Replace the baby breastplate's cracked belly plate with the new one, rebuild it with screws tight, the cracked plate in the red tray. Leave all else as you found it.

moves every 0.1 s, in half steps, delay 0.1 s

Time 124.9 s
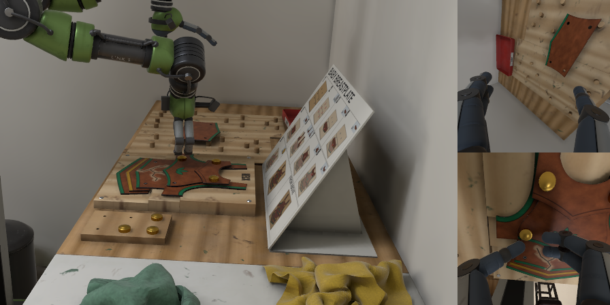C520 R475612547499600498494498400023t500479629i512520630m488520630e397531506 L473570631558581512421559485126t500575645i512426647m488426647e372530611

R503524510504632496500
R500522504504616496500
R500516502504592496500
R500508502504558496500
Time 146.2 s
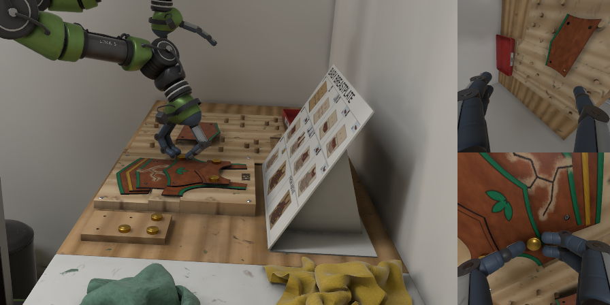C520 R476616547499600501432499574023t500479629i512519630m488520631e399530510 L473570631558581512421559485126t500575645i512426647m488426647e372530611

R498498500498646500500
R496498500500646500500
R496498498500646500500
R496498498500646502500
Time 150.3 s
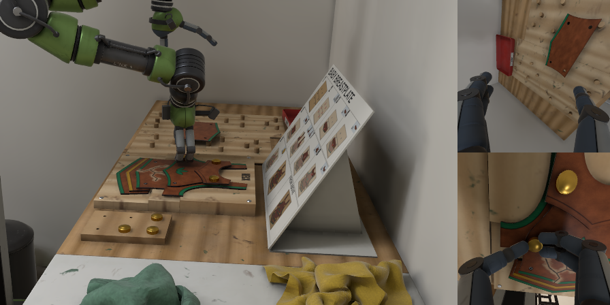C520 R475617548501600500544499410013t500485628i512515630m488514630e406530508 L473570631558581512421559485126t500575645i512426647m488426647e372530611

R498498498500354502500t500507497
R498498498498354500500i500494497m500494497
R498498498498356500500m500495498
R498498498498356500500t500505498i500495498
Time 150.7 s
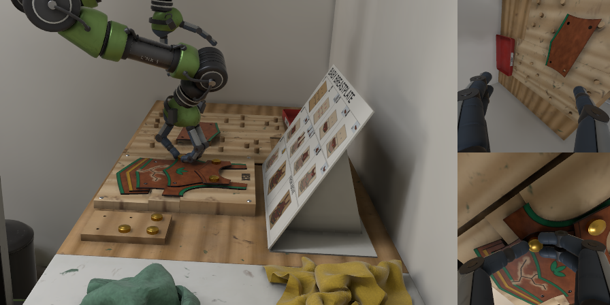C520 R475617547501600501596499473012t500485628i512515630m488514630e417526514 L473570631558581512421559485126t500575645i512426647m488426647e372530611

R498498498498354500500i500496498m500496498
R500498498498354500500t500504499m500496499
R500498498498354500500i500497499m500497499
R500498498498354500500t500503499
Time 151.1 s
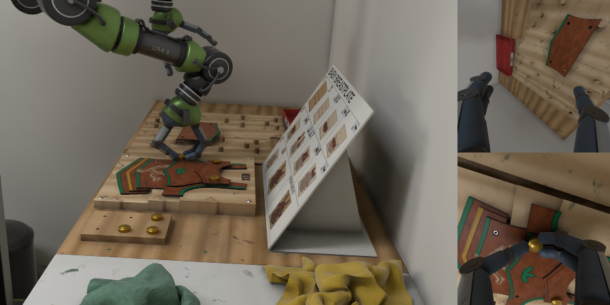C520 R475617547500600501579499561013t500485629i512515630m488514630e420525519 L473570631558581512421559485126t500575645i512426647m488426647e372530611

R500498498498354498500
R502498498498354498500i500498499m500498499
R502498498498352498500t500502499
R502498498498352496500
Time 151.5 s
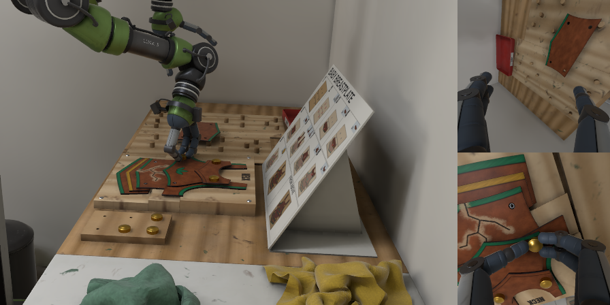C520 R475617547499600501518499598013t500484629i512515630m488515630e413527519 L473570631558581512421559485126t500575645i512426647m488426647e372530611

R502498500500352496500
R502498500500354496500
R502498500500354498500
R500498500500352496500t500503498
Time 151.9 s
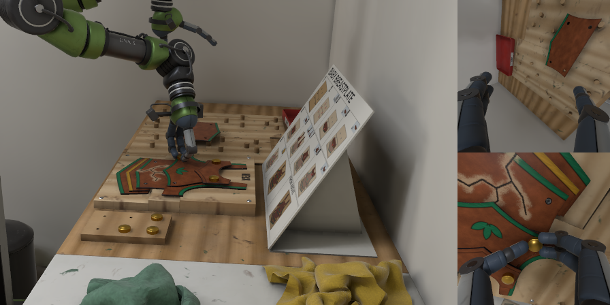C520 R476617547498600500439499579013t500484629i512515630m488515630e402530512 L473570631558581512421559485126t500575645i512426647m488426647e372530611

R500498502502354496500
R500498502502362496500
R498498502504372498500t500504498m500497499
R500498502504398496500i500497498
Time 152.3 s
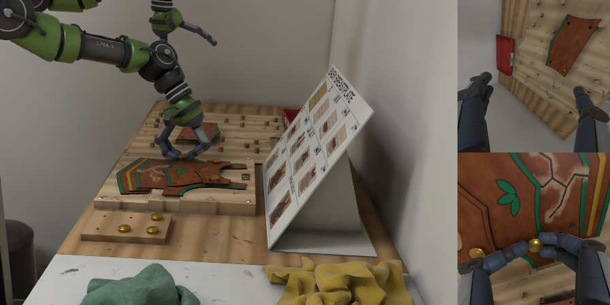C520 R476617547497600499401498511013t500484628i512515630m488514630e392531505 L473570631558581512421559485126t500575645i512426647m488426647e372530611

R500496500504438496500
R500492500502472496500i500496498
R500488500
R500486500
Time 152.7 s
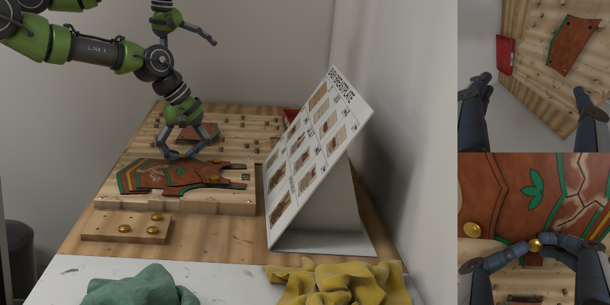C520 R476616547499600499401499484013t500484628i512515630m488514630e389531503 L473570631558581512421559485126t500575645i512426647m488426647e372530611

R500486500
R498488500
R498490500
hold
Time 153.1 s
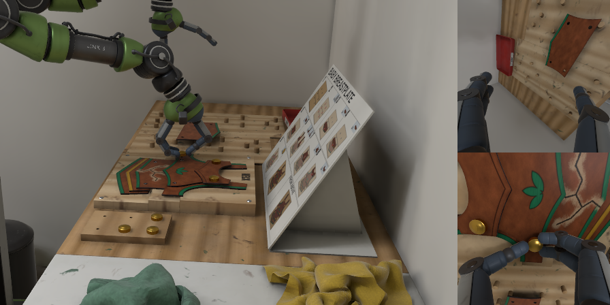C520 R476614547499600500401499484013t500484628i512514630m488514630e388531502 L473570631558581512421559485126t500575645i512426647m488426647e372530611

hold
hold
R498496498
R498492498
R498488498
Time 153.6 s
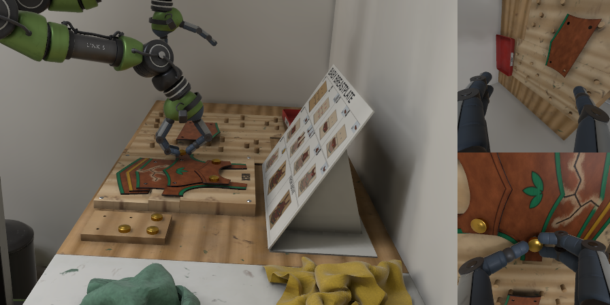C520 R476613547499600500401499484013t500484628i512514630m488514630e388531502 L473570631558581512421559485126t500575645i512426647m488426647e372530611

R498486498
R495486490500504500500
R493486478500508498500
R485490453500516500500
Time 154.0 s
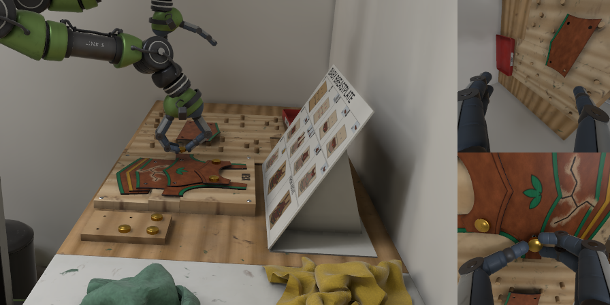C520 R475611546499600500401499486013t500484628i512514630m488514630e387531501 L473570631558581512421559485126t500575645i512426647m488426647e372530611

R480494427500524500500
R472496403500532500500
R470498390500538498500
R467498382500540500500
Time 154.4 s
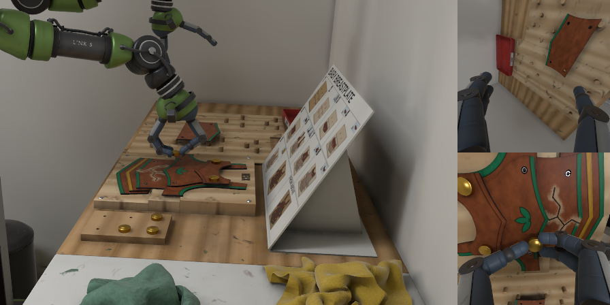C520 R472610532500600500400500502013t500484628i512514630m488514630e379530498 L473570631558581512421559485126t500575645i512426647m488426647e372530611

R467500380500540500500
R467500380498540500500
R465500380498540500500
R465498380498540500500
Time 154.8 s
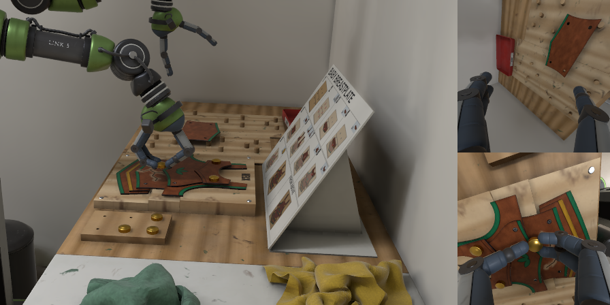C520 R466611512499600501403499525013t500484628i512514630m488514630e369529499 L473570631558581512421559485126t500575645i512426647m488426647e372530611

R465498380498542500500
R467500382498540500500
R469502386498540498500
R472506397498534500500
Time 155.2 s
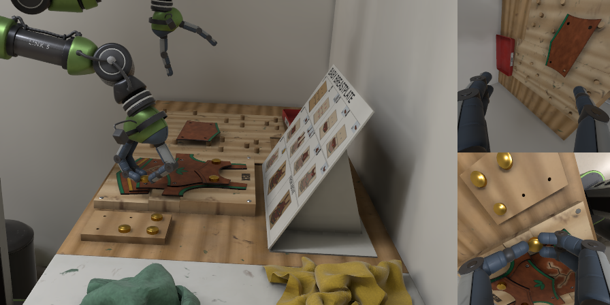C520 R461611492500600501412499547013t500484628i512514630m488514630e364527505 L473569631558581512421559485126t500575645i512426647m488426647e372530611

R475510415498528500500
R483516443498520500500
R490518467
R495520484
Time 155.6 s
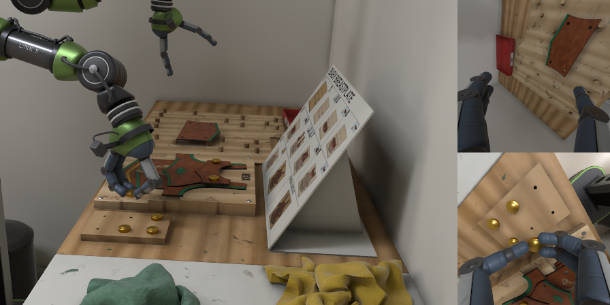C520 R458613481500600501419500558013t500484628i512514630m488514630e365527509 L473570631558581512421559485126t500575645i512426647m488426647e372530611

R498518494
R500514498
R500510500t500504499i500497499m500496498
hold
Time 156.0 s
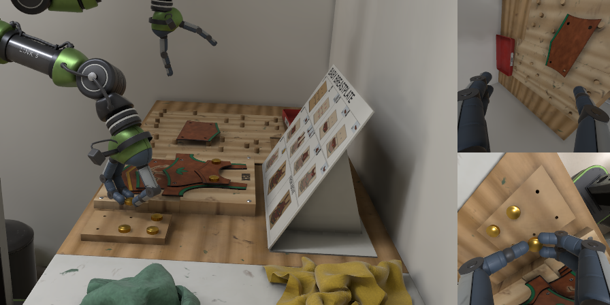C520 R458616480500600500419500559013t500484628i512514630m488514630e366528509 L473570631558581512421559485126t500575645i512426647m488426647e372530611

hold
hold
Rt500503499m500497499
Ri500498499
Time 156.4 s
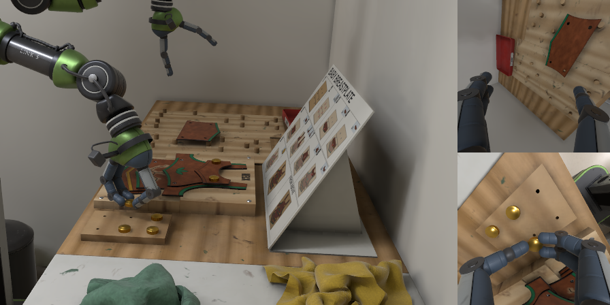C520 R458616480500600500419500559013t500484629i512515630m488514630e366528509 L473570631558581512421559485126t500575645i512426647m488426647e372530611

Rt500502499m500498499
hold
Rt500502499i500499499
hold
hold
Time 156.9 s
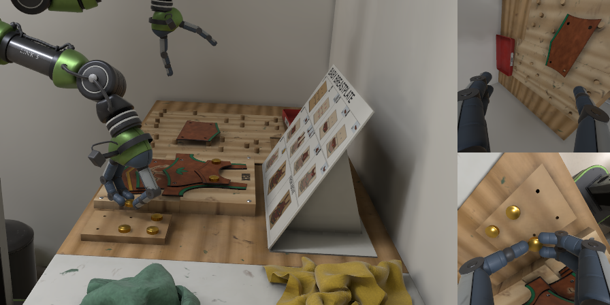C520 R458616480500600500419500559013t500484629i512515630m488514630e366528509 L473570631558581512421559485126t500575645i512426647m488426647e372530611

R500500500
R500504500i500499500m500499499
R500510498
R498512498m500498499
R498512498
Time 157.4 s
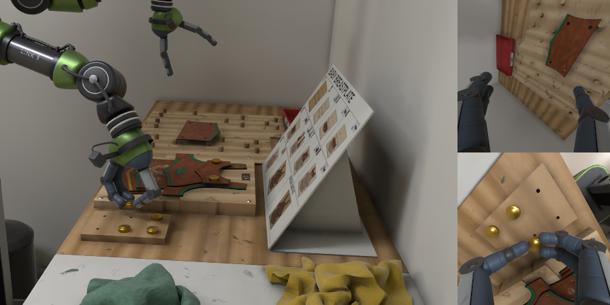C520 R458617480500600500419500559014t500484629i512515630m488515630e366528509 L473570631558581512421559485126t500575645i512426647m488426647e372530611

R498512498i500498499
R498512500
R498512500
R498512500
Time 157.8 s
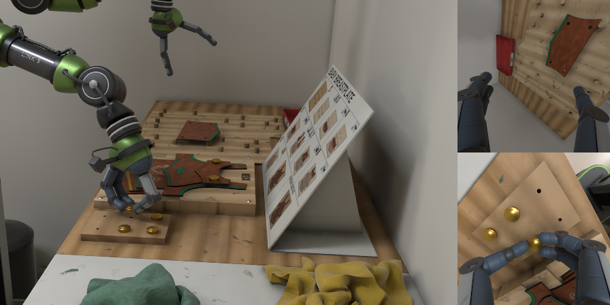C520 R458619480500600500419500559014t500484629i512515630m488515630e367528509 L473570631558581512421559485126t500575645i512426647m488426647e372530611

hold
R498506500
R498506500
R498506500
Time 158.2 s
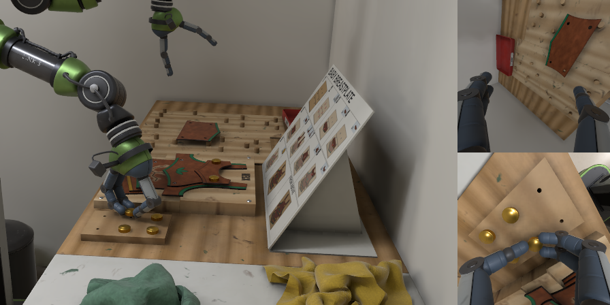C520 R458621480500600500419500559014t500484629i512515630m488515630e368528509 L473570631558581512421559485126t500575645i512426647m488426647e372530611

R498506500
hold
hold
hold
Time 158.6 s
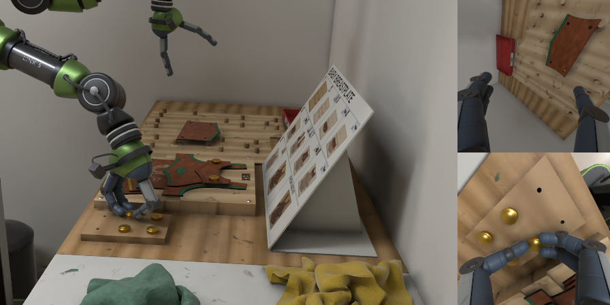C520 R458622480500600500419500559014t500484629i512515630m488515630e368528509 L473570631558581512421559485126t500575645i512426647m488426647e372530611

Ri500499500m500499500
Rt500501500
Rt500499500i500501500m500501500
Rt500498500i500502500m500502500
Rt500496500i500504500m500504500
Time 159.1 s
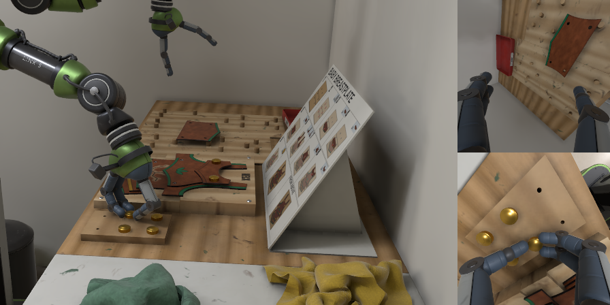C520 R458622480500600500419500559015t500483629i512516631m488516630e368528509 L473570631558581512421559485126t500575645i512426647m488426647e372530611

hold
Rt500497500
hold
Ri500501500m500501500
hold
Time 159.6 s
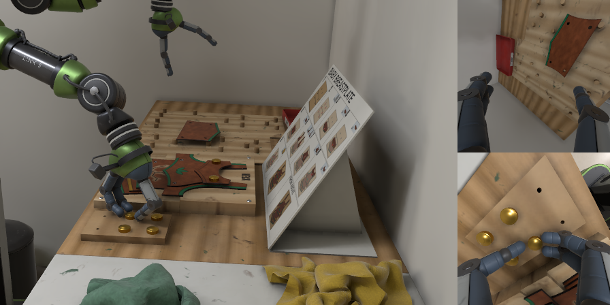C520 R458622480500600500419500559023t500479629i512520631m488519631e368528509 L473570631558581512421559485126t500575645i512426647m488426647e372530611

hold
R498478500t500492500i500508500m500508500
R500454502t500488500i500512500m500512500
R507432514500496500500m500511500
R520426531500490500500
R542444562500478498500
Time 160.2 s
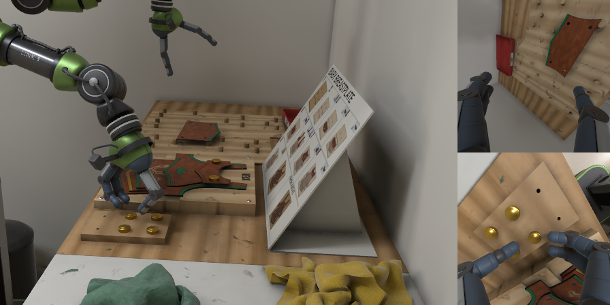C520 R459613482500600500418500557046t500468630i512531631m488531631e365528509 L473569631558581512421559485126t500575645i512426647m488426647e372530611

R559468591500468498500
R575490612500460498500
R581498621500458498500
R581500623500458498500
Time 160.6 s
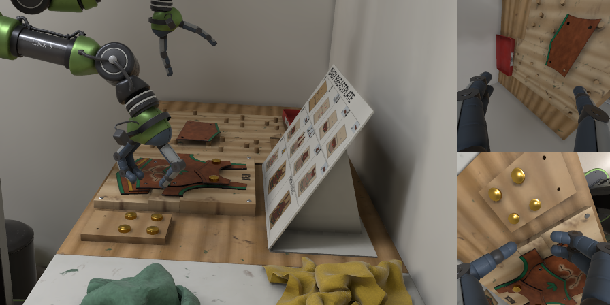C520 R470609498501600499408501540047t500467630i512532631m488532631e371529503 L473569631558581512421559485126t500575645i512426647m488426647e372530611

R581500625500456496500
R579498626500456496500
R577500622502458496500
R566510604502464498500
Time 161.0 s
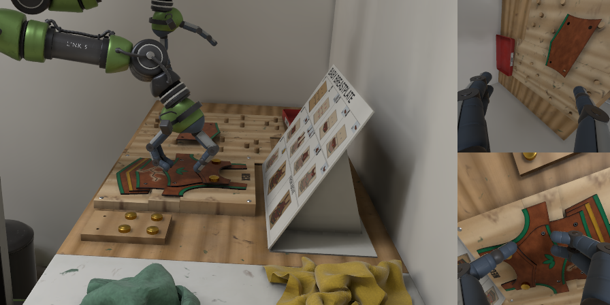C520 R483609516503600498402503519047t500467630i512532631m488532631e384531502 L473570631558581512421559485126t500575645i512426647m488426647e372530611

R553522581502472498500
R531532548502482498500
R513536523
R502526506
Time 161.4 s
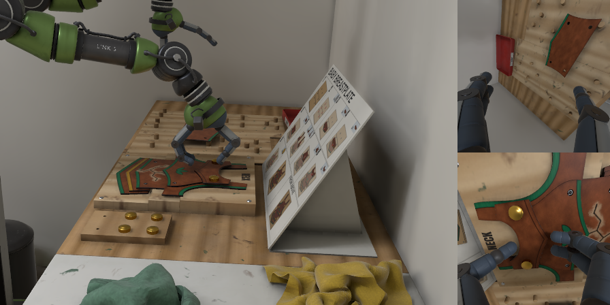C520 R491613529504600499400504503047t500467630i512532631m488532631e394531505 L473570631558581512421559485126t500575645i512426647m488426647e372530611

R498514500
hold
hold
hold
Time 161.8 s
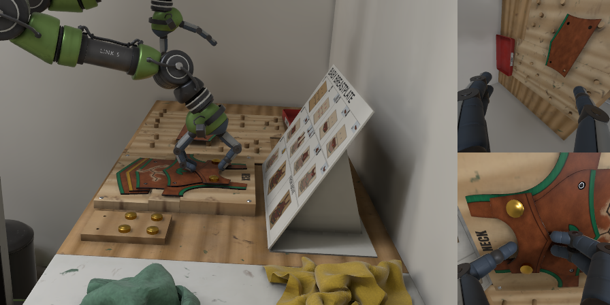C520 R491616529504600500400504503047t500467630i512532631m488532631e394531505 L473570631558581512421559485126t500575645i512426647m488426647e372530611

hold
R500502500
R498502498500498500500
R498504498
hold
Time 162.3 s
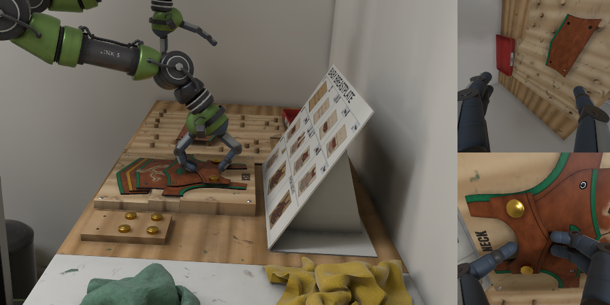C520 R491616529504600500400504502047t500467630i512532631m488532631e394531505 L473570631558581512421559485126t500575645i512426647m488426647e372530611

R498504500
hold
R500504500
hold
hold
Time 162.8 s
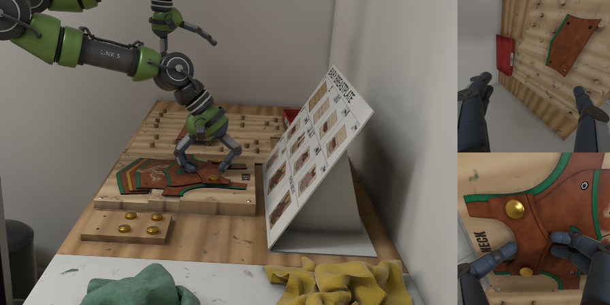C520 R491617529504600500400504502048t500467630i512532630m488532630e395531505 L473569631558581512421559485126t500575645i512426647m488426647e372530611

R498498500
hold
hold
hold
hold
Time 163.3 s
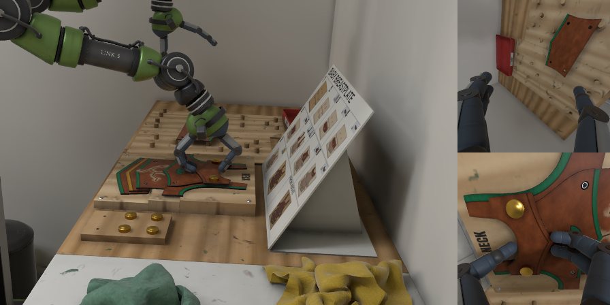C520 R491617529504600500400504502048t500467630i512532631m488532630e395531505 L473570631558581512421559485126t500575645i512426647m488426647e372530611

hold
Rt500505500i500495500m500495500
hold
Rt500505500i500495500m500495500
Rt500501500i500499500m500499500
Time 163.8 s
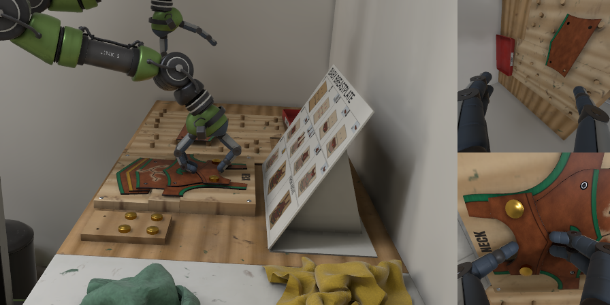C520 R491616529504600500400504502040t500472630i512529631m488529631e395531505 L473570631558581512421559485126t500575645i512426647m488426647e372530611

Rt500504498i500497499m500497499
Rt500507496i500494497m500494497
Rt500508496i500493497m500493497
Rt500510496i500491497m500491497
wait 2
R500494498 L497504484500518502500t500492500i500509500m500509500
R500488498 L498510466500540506500t500488500i500512500m500512500
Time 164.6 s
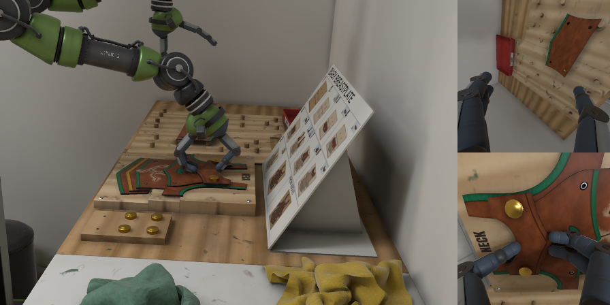C520 R491616529504600500400504502039t500472629i512529631m488529631e395531505 L473570630558581509420558488122t500571646i512431647m488431647e372530611

R500480500 L501518440503572510500t500489500i500511500m500511500
R500472500 L503524420505594512500t500489500i500511500m500511500
R498458498 L500532400507614516500t500494500i500502500m500502500
R495448490500502500500 L496538390511624519500t500492501i500506501m500506501
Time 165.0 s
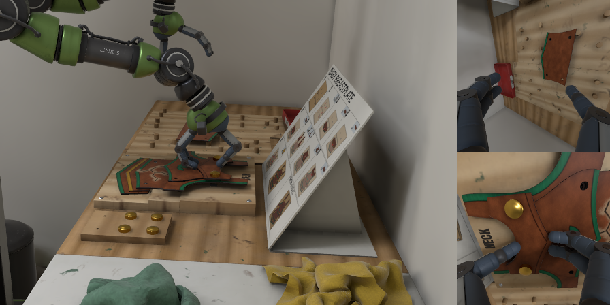C520 R492613529504600500400504502039t500472629i512529631m488529631e393531504 L474574618551585486420553526100t500559646i512442647m488442647e374531613

R494450462500510500500 L485540383515630523500t500498500i500502500m500502500
R492464430500520500500 L479540381517630525500t500497499i500503499m500503499
R490480402500528500500 L479538379521630521500t500498499i500503499m500503499
R487492389500532500500 L485538379523630515500t500499500i500501500m500501500
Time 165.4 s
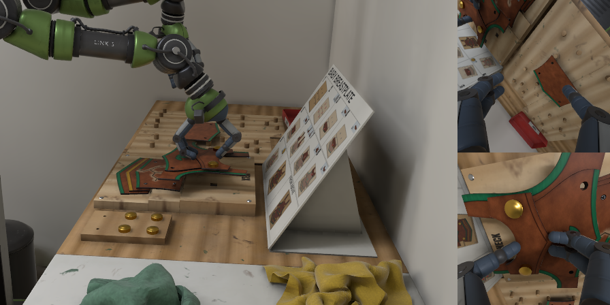C520 R491606520504600500401504511039t500472629i512529631m488529631e389531503 L471581598520592467455539580093t500555645i512445647m488445647e382531614

R489496382500532500500 L487538379525632509500t500486501i500511501m500511501
R487498381500532500500 L489538378524632503500t500499500i500502500m500502500
R487498381498532500500 L489540376524632497500
R487498381498534500500 L487540377523632491500
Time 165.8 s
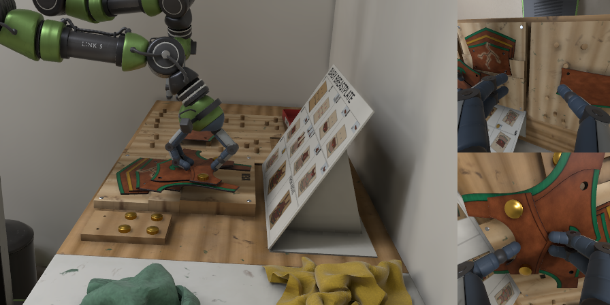C520 R489606498504600499405504531039t500472629i512529631m488529631e386531503 L468588575492597478533523591086t500552646i512449647m488449647e389531611

R487498381498534500500 L487538377521632487500i500498500m500498500
R487498383498534500500 L485538379517630483500
R487498385498532500500 L485538379513630481500t500501500i500499500m500499500
R490496390498530500500 L485540381509626479500
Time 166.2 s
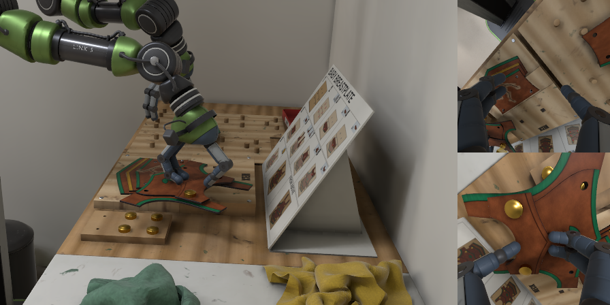C520 R487606478503600499413504549039t500472629i512529631m488529631e386531504 L466595555491600497589509544089t500554646i512447647m488447647e391531607

R491496408498524500500 L485546385505608480500
R494498432498518500500 L488550395501584484500
R496498460498512500500 L491550410497550490500
L494548424498526494500
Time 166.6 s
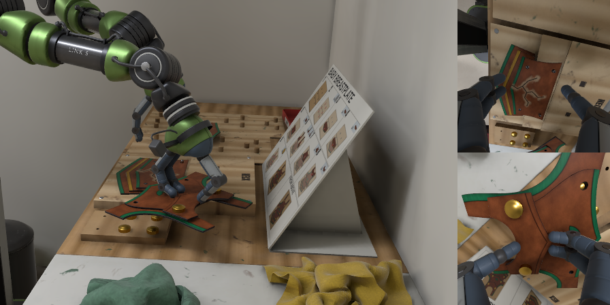C520 R486606467503600498418504557039t500472629i512529631m488529631e389531504 L465602539499600502600501501090t500554646i512447647m488447647e393530603

L497544440
L497536454
L498522472
hold
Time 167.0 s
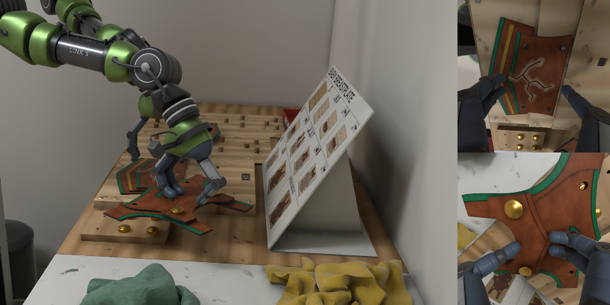C520 R486606467503600498419504558039t500472629i512529631m488529631e389531504 L464609530500600501600500497090t500554646i512447647m488447647e397529596

hold
L498500502
hold
hold
hold
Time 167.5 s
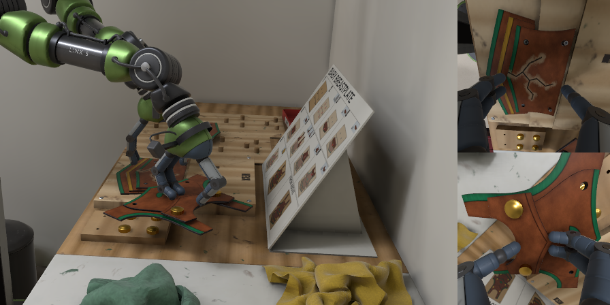C520 R486606467503600498419504558039t500472629i512529631m488529631e389531504 L464610530500600501600500497090t500554646i512447647m488447647e397529596

hold
L498498504
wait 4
L498502502
L498506502498500500500
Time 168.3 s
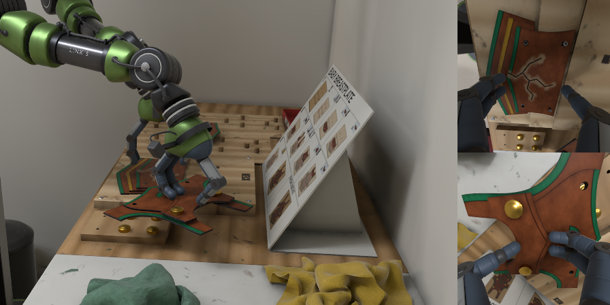C520 R486606467503600498419504558039t500472629i512529631m488529631e389531504 L464610530500600501600500498090t500554646i512447647m488447647e397529596

L498508502
L498510502
L496510502
L498510500
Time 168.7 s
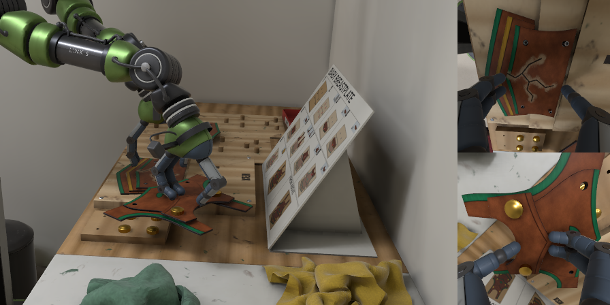C520 R486606467503600498419504558039t500472629i512529631m488529631e389531504 L464611530500600500600500497090t500554646i512447647m488447647e397529596

L498510500
L498512500
L498510502
L498506502
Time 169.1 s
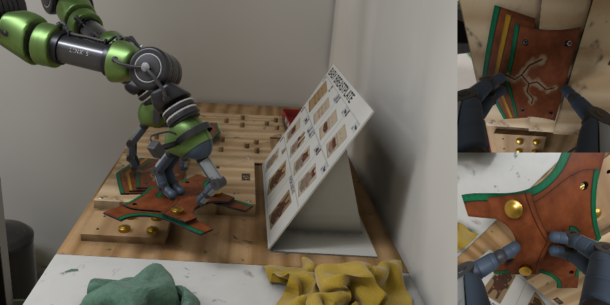C520 R486606467503600498419504558039t500472629i512529631m488529631e389531504 L464613530500600500600500498090t500554646i512447647m488447647e397528595

L498504502
L498504502
hold
L498502502
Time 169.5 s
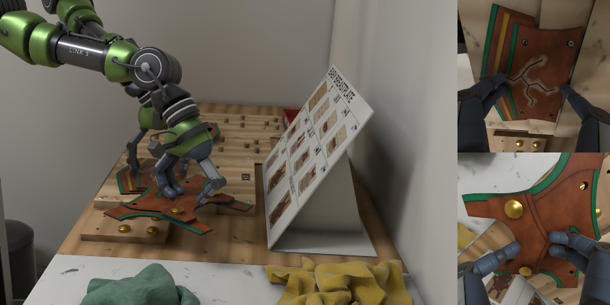C520 R486606467503600498419504558039t500472629i512529631m488529631e389531504 L464614530500600500600500497090t500554646i512447647m488447647e398528595

L498502502
L498504502
hold
L498504500
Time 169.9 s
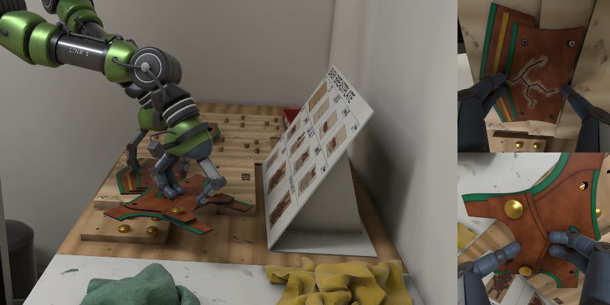C520 R486606467503600498419504558039t500472629i512529631m488529631e389531504 L464615530500600500600500498090t500554646i512447647m488447647e398528595

hold
L498498502
hold
hold
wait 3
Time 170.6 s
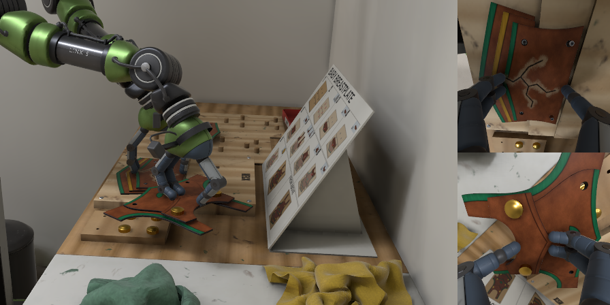C520 R486606467503600498419504558039t500472629i512529631m488529631e389531504 L464615530500600500600500498089t500554646i512447647m488447647e398528595

L498500500t500495500i500505500m500505500
L498502500
Li500505500m500505500
Lt500495500
Lt500490500i500507500m500507500
Lt500485499i500511500m500511500
Lt500485500
Lt500484500i500512500m500512500
hold
L496498502
L496494502
L496488502
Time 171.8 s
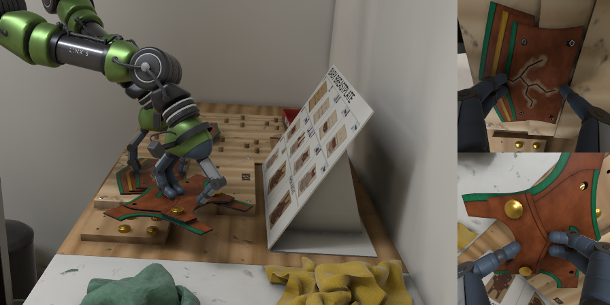C520 R486606467503600498419504558039t500472629i512529631m488529631e389531504 L464615530500600500600500498084t500551645i512450646m488450646e398528595

L498482502
L498472502
L498460502
L500442508500492500500
